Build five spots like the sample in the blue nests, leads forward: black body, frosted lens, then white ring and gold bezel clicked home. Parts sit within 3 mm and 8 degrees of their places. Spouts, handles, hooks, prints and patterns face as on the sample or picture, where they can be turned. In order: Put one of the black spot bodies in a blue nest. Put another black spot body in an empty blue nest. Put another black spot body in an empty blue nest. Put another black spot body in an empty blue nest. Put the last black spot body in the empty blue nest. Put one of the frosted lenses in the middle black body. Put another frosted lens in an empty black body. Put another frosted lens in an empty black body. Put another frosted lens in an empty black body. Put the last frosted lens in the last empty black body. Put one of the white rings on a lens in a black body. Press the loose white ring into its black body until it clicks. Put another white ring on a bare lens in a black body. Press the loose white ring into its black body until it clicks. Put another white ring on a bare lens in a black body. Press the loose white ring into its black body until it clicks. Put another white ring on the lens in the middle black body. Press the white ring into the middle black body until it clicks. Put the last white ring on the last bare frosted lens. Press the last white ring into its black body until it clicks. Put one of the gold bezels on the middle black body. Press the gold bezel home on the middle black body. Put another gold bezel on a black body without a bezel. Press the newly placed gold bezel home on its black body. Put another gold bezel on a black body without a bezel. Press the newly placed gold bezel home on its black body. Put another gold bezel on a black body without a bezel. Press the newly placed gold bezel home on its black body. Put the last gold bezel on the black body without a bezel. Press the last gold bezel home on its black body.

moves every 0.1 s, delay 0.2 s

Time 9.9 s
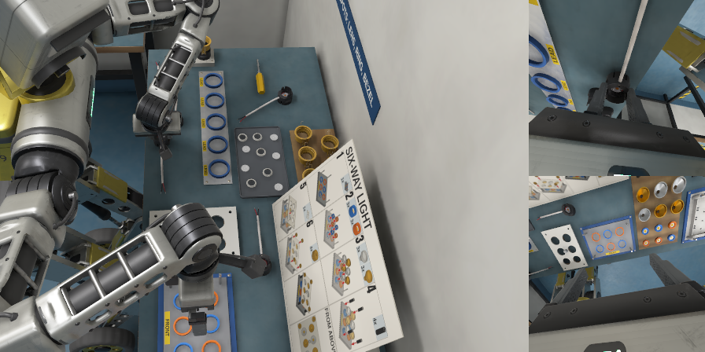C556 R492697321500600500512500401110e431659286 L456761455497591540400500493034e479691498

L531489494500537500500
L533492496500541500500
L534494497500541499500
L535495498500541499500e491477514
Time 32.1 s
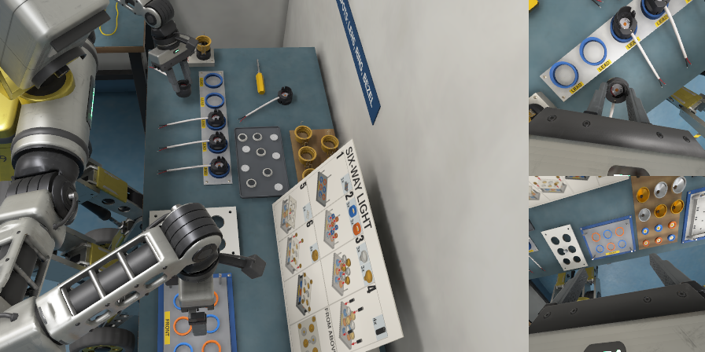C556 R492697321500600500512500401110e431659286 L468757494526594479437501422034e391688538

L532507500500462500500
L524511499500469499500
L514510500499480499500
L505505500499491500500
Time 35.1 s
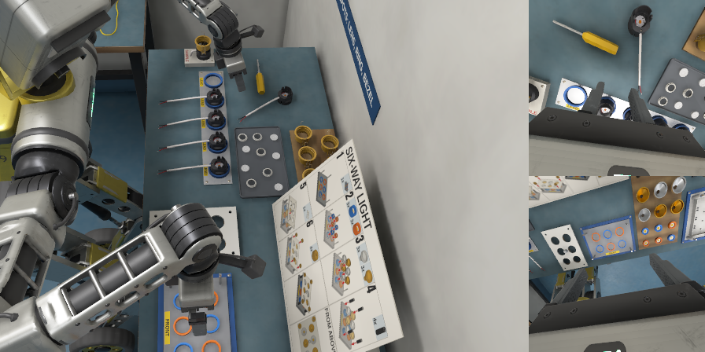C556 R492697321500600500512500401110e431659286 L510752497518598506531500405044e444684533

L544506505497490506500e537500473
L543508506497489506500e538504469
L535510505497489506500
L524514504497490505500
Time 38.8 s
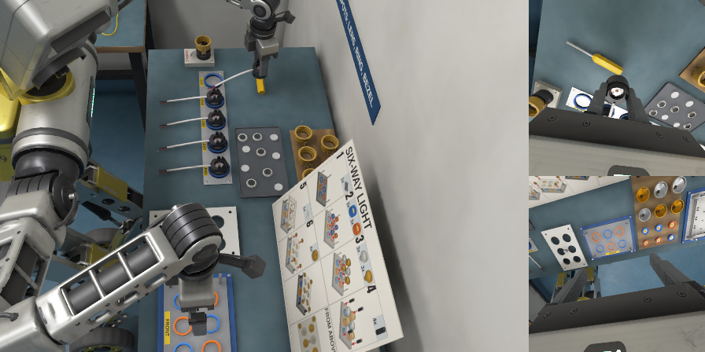C556 R492697321500600500512500401110e431659286 L513747507501600500535500406034e446682532

L454511513500508501500
L457519512500508501500
L462525511500509501500
L473527507500509500500
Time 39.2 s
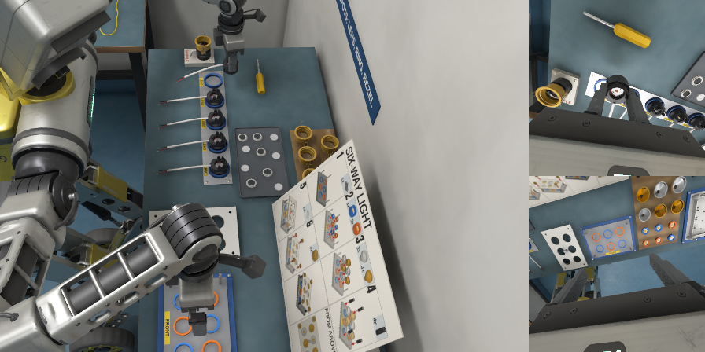C556 R492697321500600500512500401110e431659286 L493752512500600501522500402034e427685539

L485525504500508500500
L494516502500505500500
hold
hold
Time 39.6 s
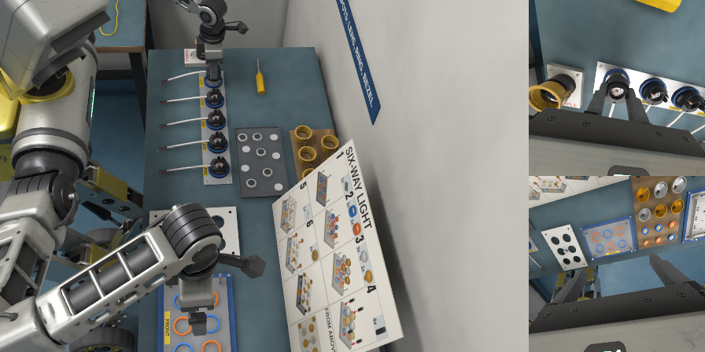C556 R492697321500600500512500401110e431659286 L485762514500600500511500401034e421687540

hold
hold
L500505500e503497501
L500509500
L500509500
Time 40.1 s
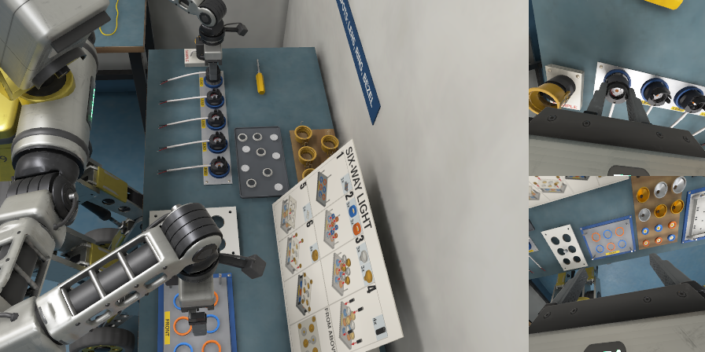C556 R492697321500600500512500401110e431659286 L485762514500600500511500401034e420687540

L500507500
L500504500
L500502500500500500510
L500501500
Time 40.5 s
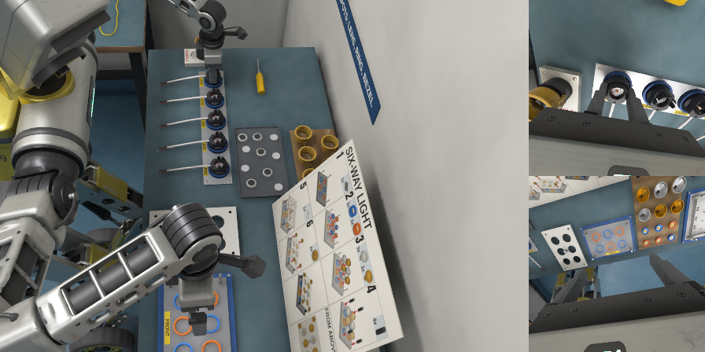C556 R492697321500600500512500401110e431659286 L485766514500600500511500401034e422687540

hold
hold
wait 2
L500495500
L500490500
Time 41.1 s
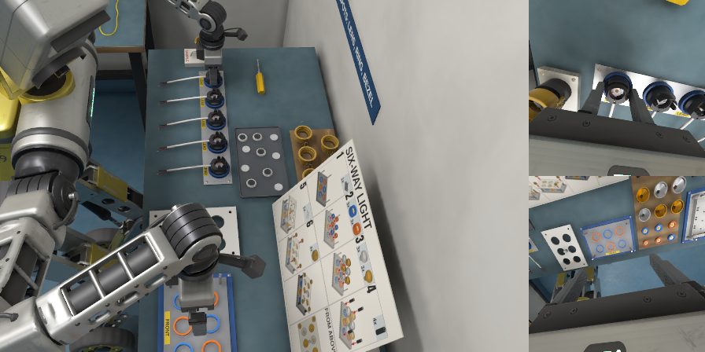C556 R492697321500600500512500401110e431659286 L485766514500600500511500401044e422687540

L500483500
L501478497
L509480485
L517485472500500500485
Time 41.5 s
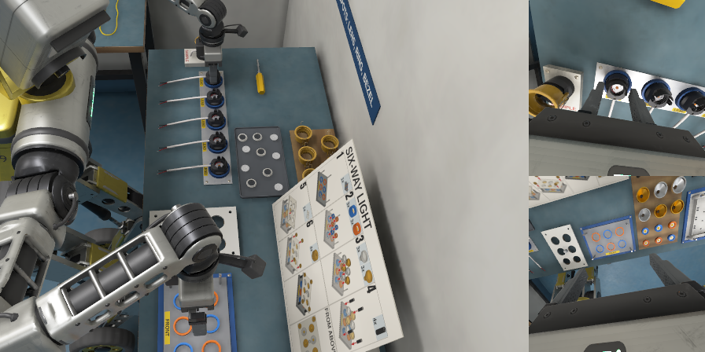C556 R492697321500600500512500401110e431659286 L485762514500600500511500401044e421687540

L523491463
L525496459
L526499458e544495483
L526501457
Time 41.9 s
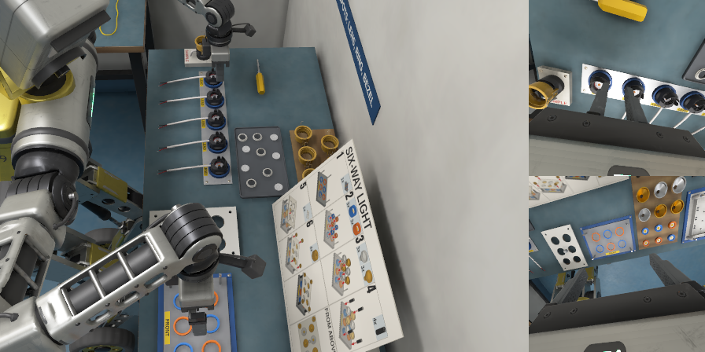C556 R492697321500600500512500401110e431659286 L493755501500600500511500401029e435685537

L526501457
L525503457
L526504457
L526504458e536502469
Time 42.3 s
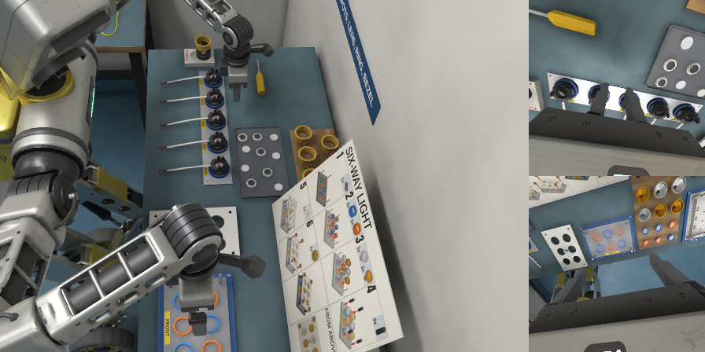C556 R492697321500600500512500401110e431659286 L504755485500600501511501401029e450684530

L525505458e534502466
L525506458e531503464
L525509458
L525510460
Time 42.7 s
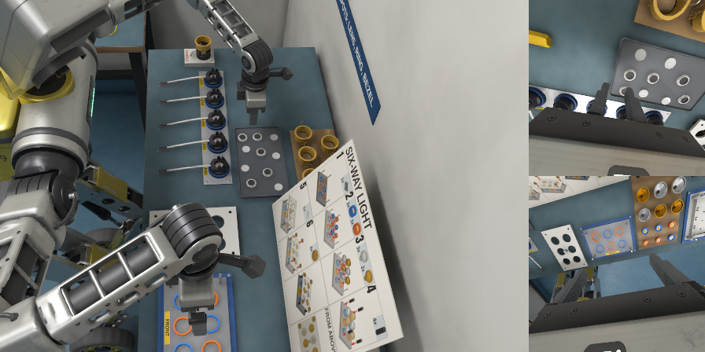C556 R492697321500600500512500401110e431659286 L517757464500600500511500401029e470686512

L520512467
L514513476
L507509488
L503503497
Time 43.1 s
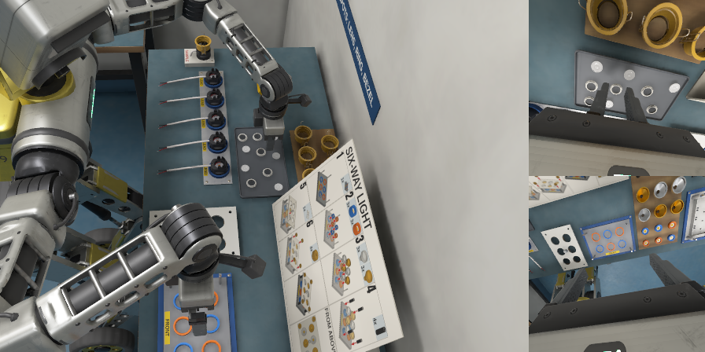C556 R492697321500600500512500401110e431659286 L527762448500600501511501401029e479691498

hold
hold
hold
hold
L500507500
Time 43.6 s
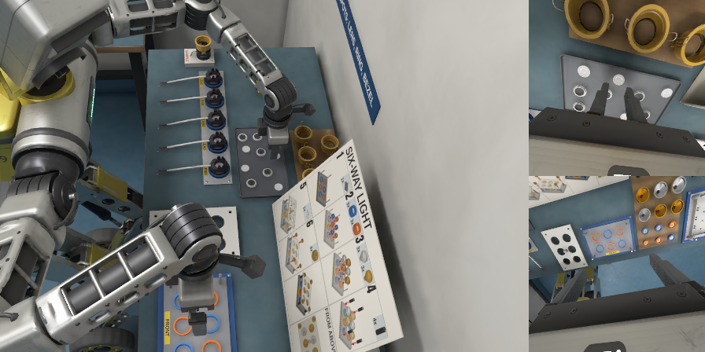C556 R492697321500600500512500401110e431659286 L528764446500600500511500401029e480691497

L501513499
L501512499
L500507500
hold
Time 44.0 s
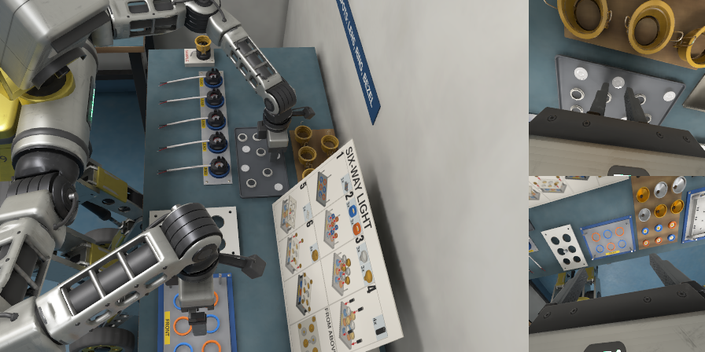C556 R492697321500600500512500401110e431659286 L528767446500600500511500401029e480693496

L500501500
L500500500500500500489
L500500500
hold
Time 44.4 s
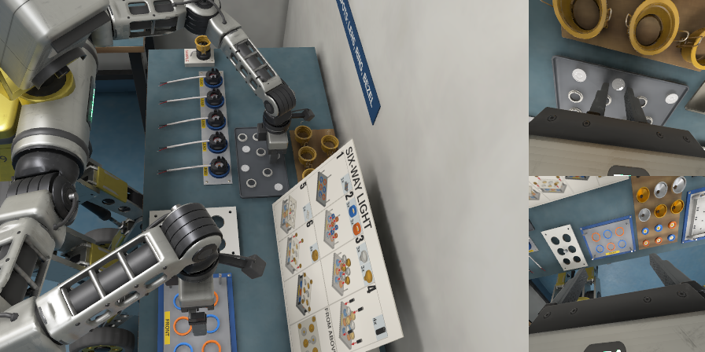C556 R492697321500600500512500401110e431659286 L528769446500600500511500401029e480694496

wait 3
L500494500
L498487501e499490504
L490482507e494486515
L480480514e489486525
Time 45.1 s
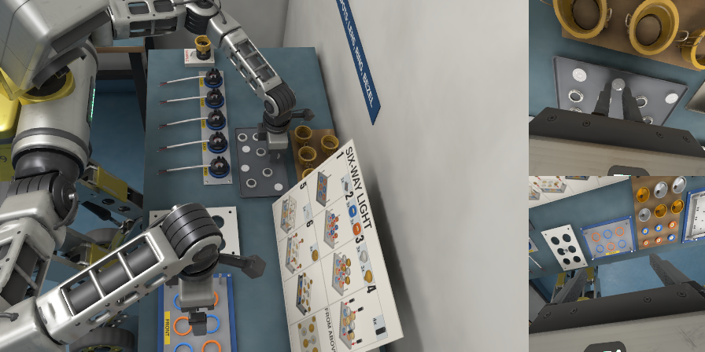C556 R492697321500600500512500401110e431659286 L528767446500600500511500401020e480692496

L471482520e483487533
L466485523e481487534
L464489524500500501500
L463492524
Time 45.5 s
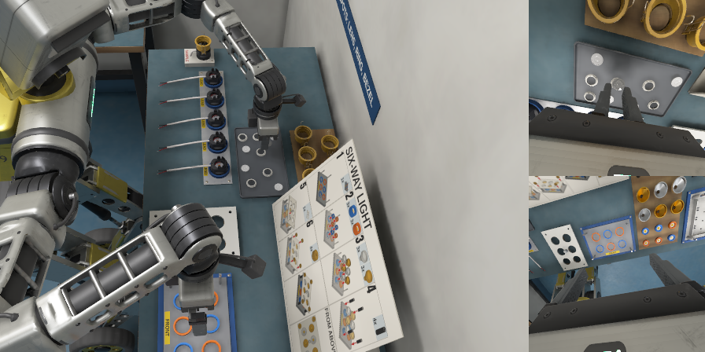C556 R492697321500600500512500401110e431659286 L518759453501600500511500401020e473686509

L463494525
L462495525
L463497524
L464500524
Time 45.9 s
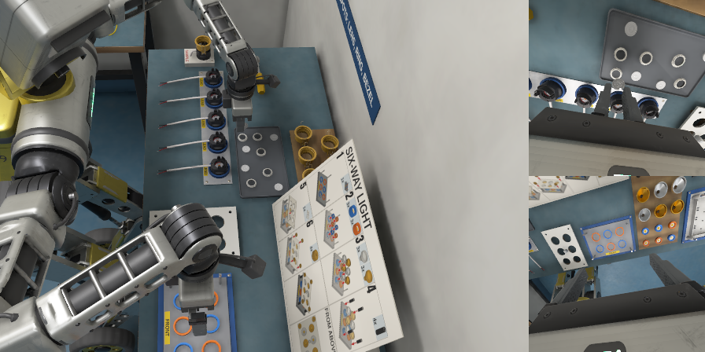C556 R492697321500600500512500401110e431659286 L504755462500600500511500401020e464684520

L469506521
L476511515
L488515508
L498516503
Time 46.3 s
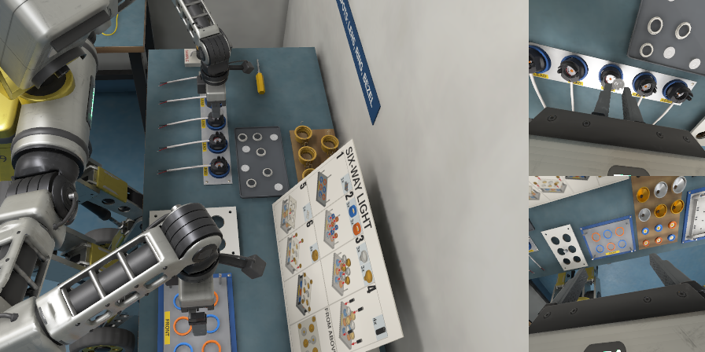C556 R492697321500600500512500401110e431659286 L487756472500600500511500401020e447685532

L503513501
L502510500e504500498
L501505500
hold
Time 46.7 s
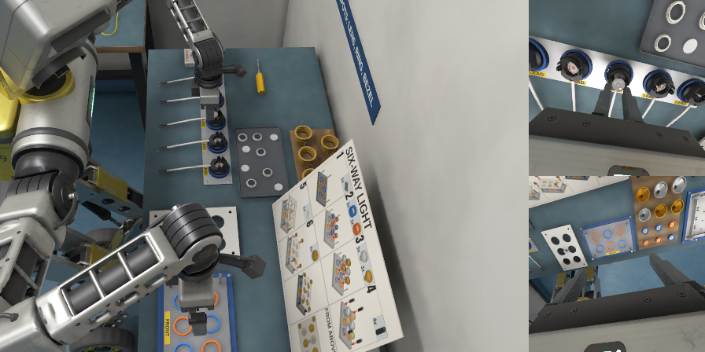C556 R492697321500600500512500401110e431659286 L485762474500600500511500401020e448687531

hold
L500500500500500500505
hold
hold
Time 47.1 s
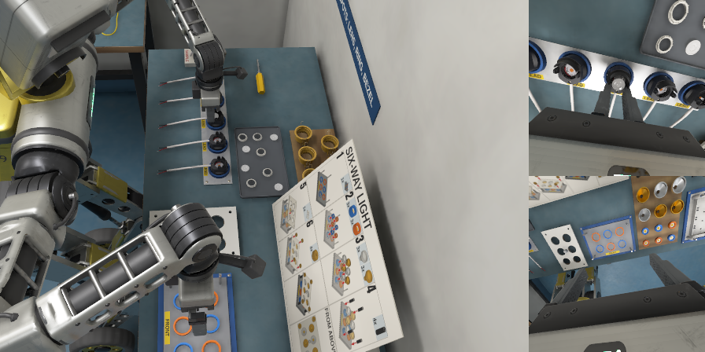C556 R492697321500600500512500401110e431659286 L485763474500600500511500401020e448687531

hold
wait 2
L499490500
L500481498
L509481487500503500500
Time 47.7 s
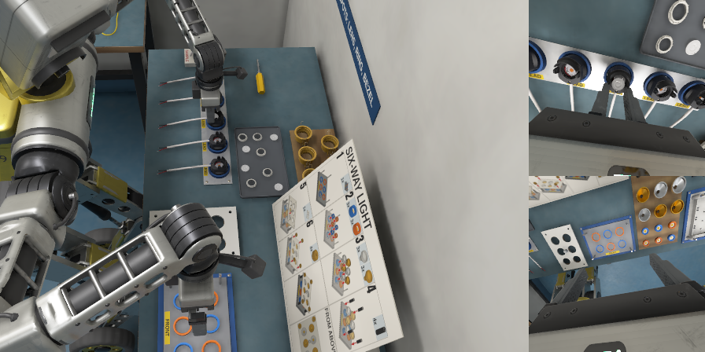C556 R492697321500600500512500401110e431659286 L485763474500600500511500401025e448687531

L520485475500506500504
L527491467500507500500
L530496463500507500500
L531500462500508500500e537499464
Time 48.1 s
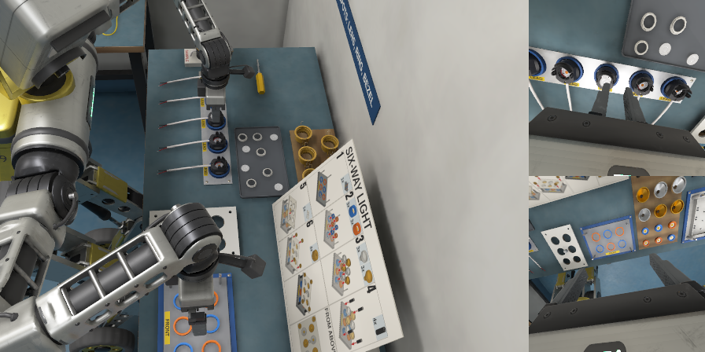C556 R492697321500600500512500401110e431659286 L493755464500600500504500400029e457684525

L532501462499508500500e533500463
L532503462499507500500e529502462
L531505463500507499500
L531505463500507499500
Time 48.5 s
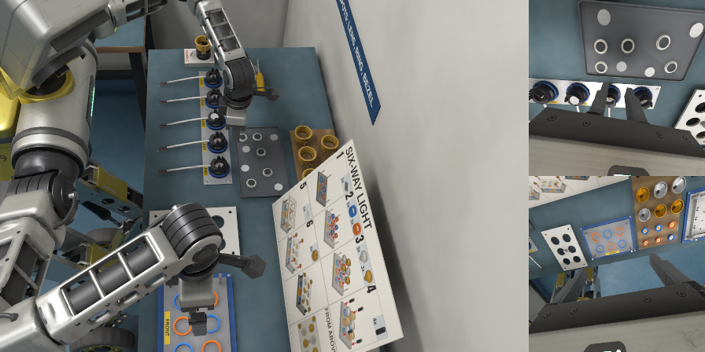C556 R492697321500600500512500401110e431659286 L507755448499600500492500400029e473684509

L531506463500507499500
L530509463500507499500
L529511464499508500500
L524513471499508500500
